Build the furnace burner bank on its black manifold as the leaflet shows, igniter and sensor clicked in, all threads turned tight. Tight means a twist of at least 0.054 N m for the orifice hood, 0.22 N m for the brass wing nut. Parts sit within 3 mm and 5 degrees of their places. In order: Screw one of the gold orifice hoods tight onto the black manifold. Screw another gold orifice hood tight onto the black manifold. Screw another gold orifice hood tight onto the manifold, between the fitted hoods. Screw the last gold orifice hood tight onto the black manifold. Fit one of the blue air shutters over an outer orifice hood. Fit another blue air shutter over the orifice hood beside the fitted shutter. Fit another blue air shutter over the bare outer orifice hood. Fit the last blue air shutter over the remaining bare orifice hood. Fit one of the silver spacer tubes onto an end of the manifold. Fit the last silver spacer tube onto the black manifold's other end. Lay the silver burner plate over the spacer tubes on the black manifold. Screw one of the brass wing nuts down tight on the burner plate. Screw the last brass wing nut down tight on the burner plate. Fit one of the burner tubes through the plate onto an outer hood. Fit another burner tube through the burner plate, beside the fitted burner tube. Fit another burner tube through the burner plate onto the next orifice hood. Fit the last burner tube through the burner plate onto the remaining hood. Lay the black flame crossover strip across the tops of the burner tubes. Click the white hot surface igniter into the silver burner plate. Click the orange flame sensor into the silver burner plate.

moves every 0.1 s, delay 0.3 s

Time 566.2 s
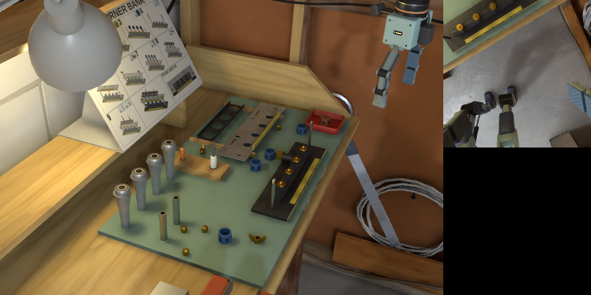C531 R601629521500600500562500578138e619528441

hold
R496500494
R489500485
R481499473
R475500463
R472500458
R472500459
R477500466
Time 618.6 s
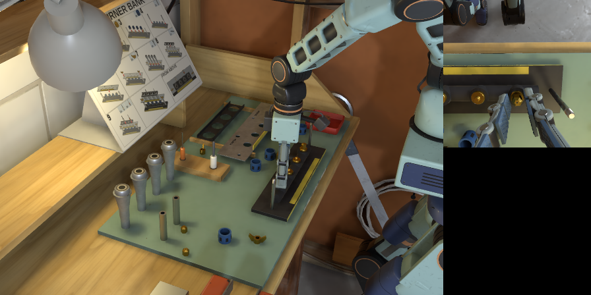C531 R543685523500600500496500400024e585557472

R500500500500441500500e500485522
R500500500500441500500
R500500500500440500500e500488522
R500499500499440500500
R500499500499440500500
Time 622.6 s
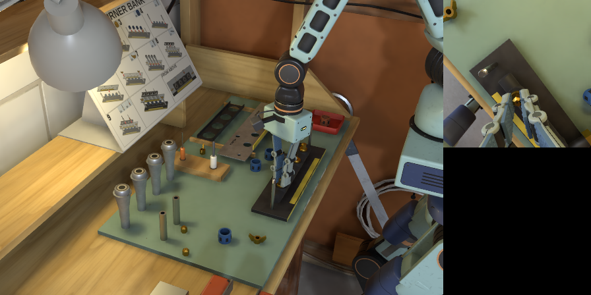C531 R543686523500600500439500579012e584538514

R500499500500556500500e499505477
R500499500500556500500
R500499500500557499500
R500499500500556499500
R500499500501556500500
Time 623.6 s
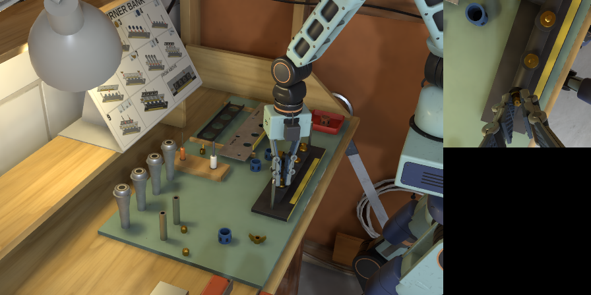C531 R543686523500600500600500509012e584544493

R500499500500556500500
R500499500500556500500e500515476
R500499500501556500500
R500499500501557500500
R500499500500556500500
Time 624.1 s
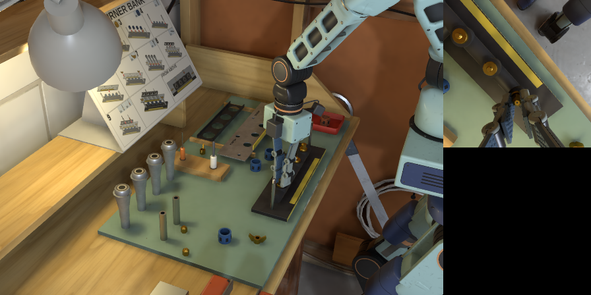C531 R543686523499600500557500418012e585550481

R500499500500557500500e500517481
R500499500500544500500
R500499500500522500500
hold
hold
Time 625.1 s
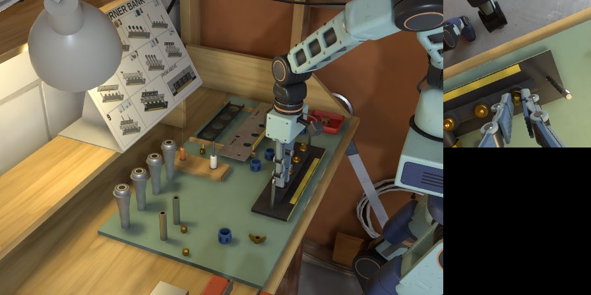C531 R543685523499600500449500414019e585560468

hold
hold
hold
R500501500
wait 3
R500488500
R499474499500499500500
R494461496500492500500
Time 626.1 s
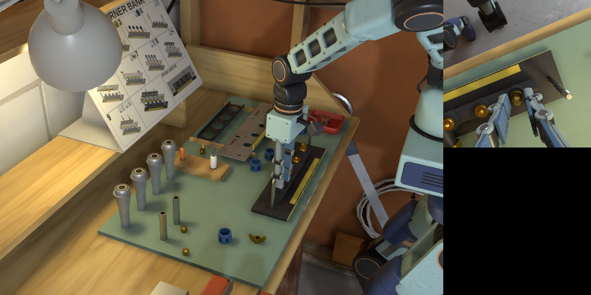C531 R543685523499600500449500414024e585560468

R487458492500482499500e522483502
R475470487500466499500e510490505
R464488482500453499500
R459503480500448500500
R459511479500447500500
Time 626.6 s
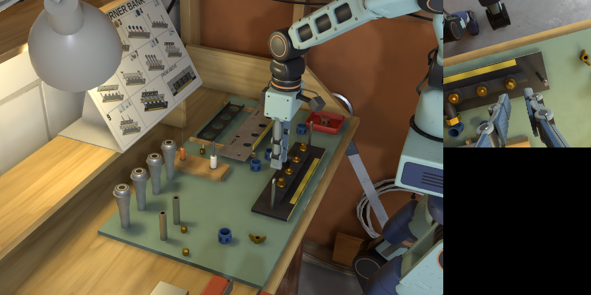C531 R539669521499600500466500406024e594553469

R460513479500447501500
R459514479499447501500e477511509
R460514479499447501500
R459514478499446501500
R460514479499447501500
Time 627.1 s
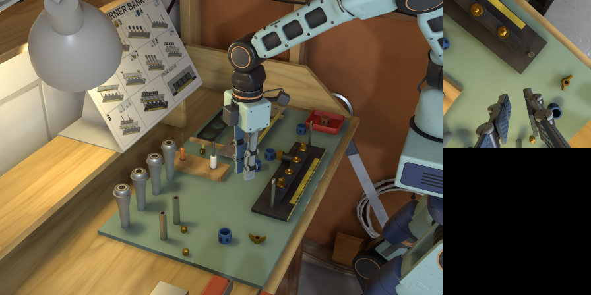C531 R518672509500600501559500420024e586554475

R460514480500448501500
R461515480500449501500e476523509
R464516481499454501500e477524508
R474517486499466501500
R484516491499478501500
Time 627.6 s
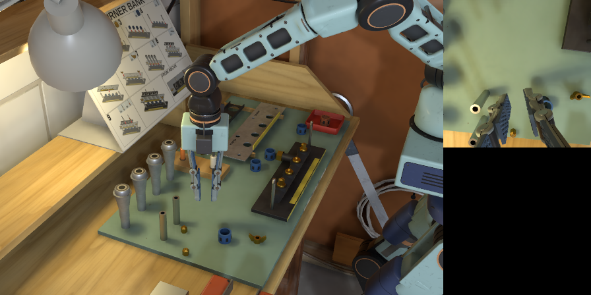C531 R496680497501600501600499507024e572563480

R493510496499490501500
hold
hold
hold
R500508499500502500500
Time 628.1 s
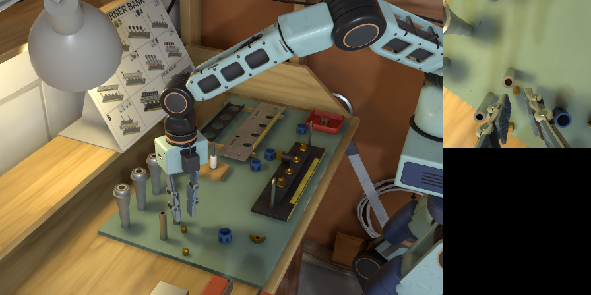C531 R486687492500600501586499551024e563573483

R500516499500504500500
R500521500500504500500
R500520500
R500516500
R500511500
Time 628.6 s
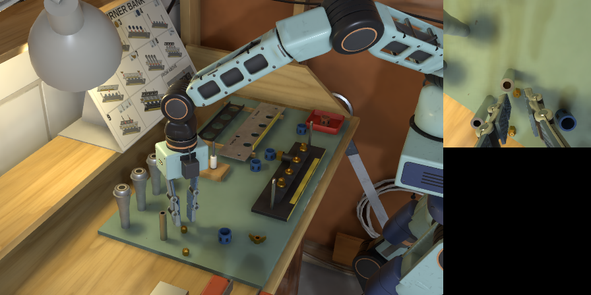C531 R486691491500600500588500548024e562575483

R500506501
hold
hold
R500500500500501500476
hold
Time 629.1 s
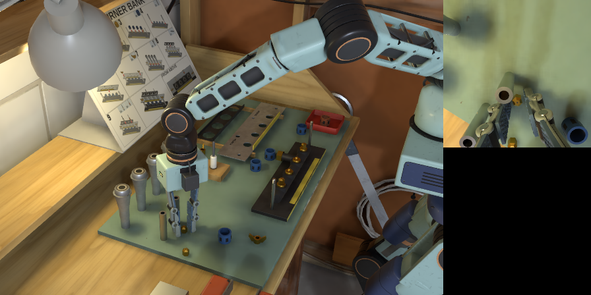C531 R486697491500600500588500547024e560579482

hold
hold
hold
hold
R501498500500499500500
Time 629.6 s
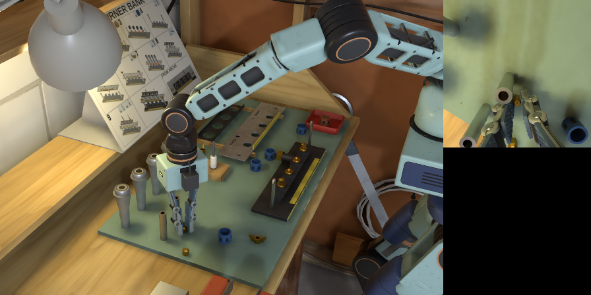C531 R486698492500600500589500546013e560579482

R503488502500495500500
R507477505500488500500
R517475511500472500500
R526478518500457500500
R531484522500449500500e515464521
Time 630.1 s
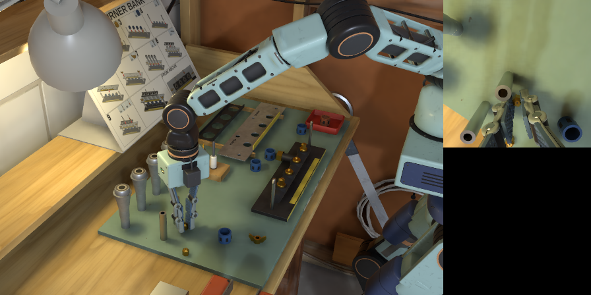C531 R487694492499600500586500551012e561577483

R532489522500447499500
R532493521501446499500
R532492521501446499500
R532492522501446499500
R532492522500447499500
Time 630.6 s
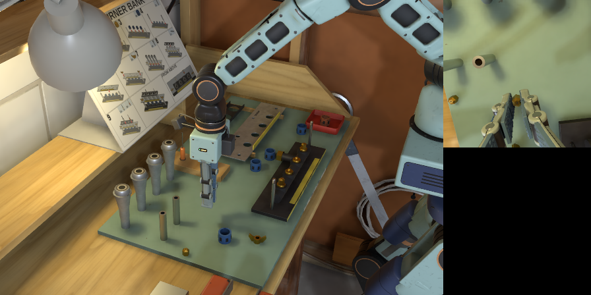C531 R502685503499600500519501598012e568559493

R532493521500447499500
R531493521500447499500e517482526
R531493522500447499500
R532493521500447499500
R532492522500446500500
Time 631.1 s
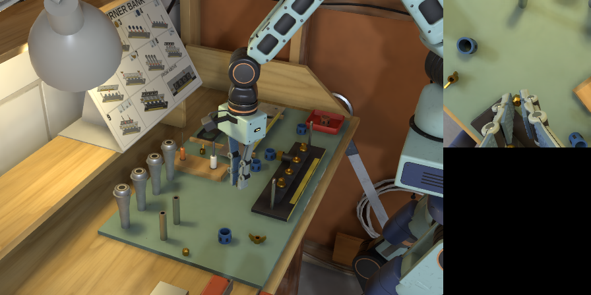C531 R519681515499600500426500568012e576545510

R532492522500447500500
R532493522501446499500
R532495521501447499500
R531500520500448499500
R528507519500453500500
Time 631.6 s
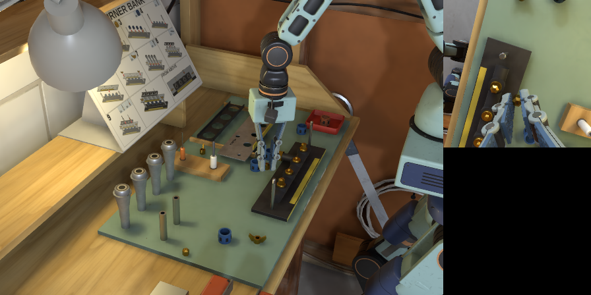C531 R536677527499600500403499474012e587536525

R518514513500469500500
R509517506500484499500e488506506
R503512502500493499500
hold
R501500500
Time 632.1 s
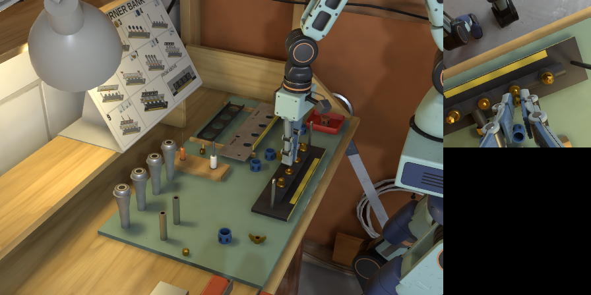C531 R549680537500600500450500414012e594533536

hold
hold
hold
hold
hold
R500504500
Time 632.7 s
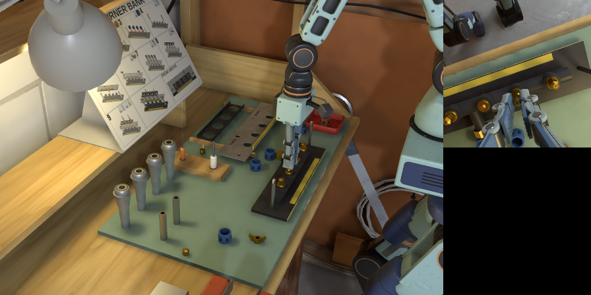C531 R550682537500600500453500412012e591534536

R500508500
R499509500
R500508500
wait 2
R500504500500524500500
R500504500500547500500
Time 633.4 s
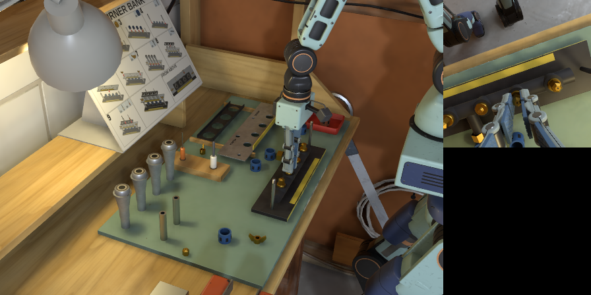C531 R550685537500600500453500412012e589536537

R500504500500556500500
R500504500500557500500
R500504500500557499500e493502481
R500504500500557499500
R500503500500557500500
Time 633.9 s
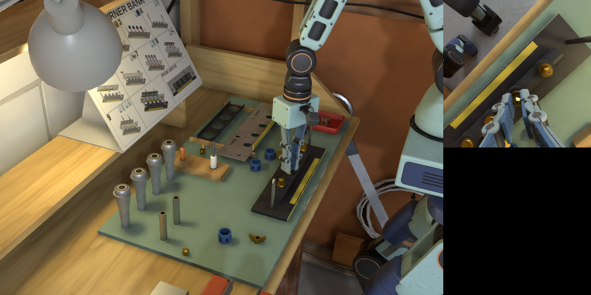C531 R550685537500600500413500450012e588536533

R500503500501557500500
R500503500500557499500
R500503500500558500500
R500503500500558500500e494505480
R500503500500557500500
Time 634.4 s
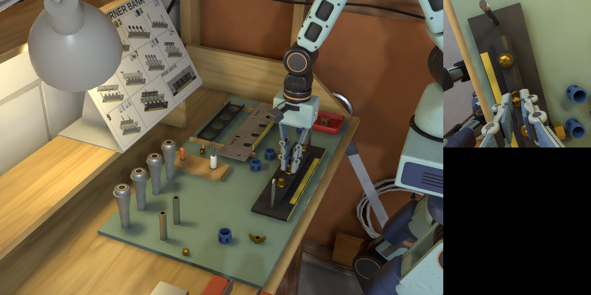C531 R550685537500600500414500551012e587536523

R500503500500557499500
R500503500500558499500
R500503500500557500500
R500503500500557500500e494508478
R500503500500557500500
